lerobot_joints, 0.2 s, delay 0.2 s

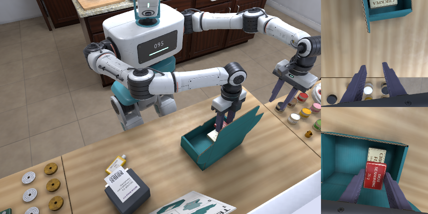R joints 101 -3 -94 62 -84 89 -114, 527 55 116, 11 0 -99, 2 100 0, 47. L joints 107 28 -96 51 -79 101 -67, 599 267 187, 0 0 -100, -100 2 0, 40. Torso joints 341. Base. Camera 802 -448 826, -54 37 -75, 58 82 -1
{"right_j1.pos": 100.8, "right_j2.pos": -2.5, "right_j3.pos": -93.8, "right_j4.pos": 62.5, "right_j5.pos": -84.2, "right_j6.pos": 88.6, "right_j7.pos": -114.3, "right_grip.pos": 37, "left_j1.pos": 107.0, "left_j2.pos": 27.6, "left_j3.pos": -96.3, "left_j4.pos": 51.2, "left_j5.pos": -79.3, "left_j6.pos": 100.8, "left_j7.pos": -67.4, "left_grip.pos": 31, "t1.pos": 341.3, "forward.pos": 0.0, "left.pos": 0.0, "turn_left.pos": 0.0}

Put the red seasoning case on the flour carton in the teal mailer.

{"right_j1.pos": 94.6, "right_j2.pos": -2.1, "right_j3.pos": -97.6, "right_j4.pos": 63.9, "right_j5.pos": -88.2, "right_j6.pos": 82.7, "right_j7.pos": -112.7, "right_grip.pos": 35, "left_j1.pos": 107.0, "left_j2.pos": 27.6, "left_j3.pos": -96.3, "left_j4.pos": 51.2, "left_j5.pos": -79.3, "left_j6.pos": 100.7, "left_j7.pos": -67.4, "left_grip.pos": 31, "t1.pos": 341.4, "forward.pos": 0.0, "left.pos": -0.1, "turn_left.pos": 0.0}
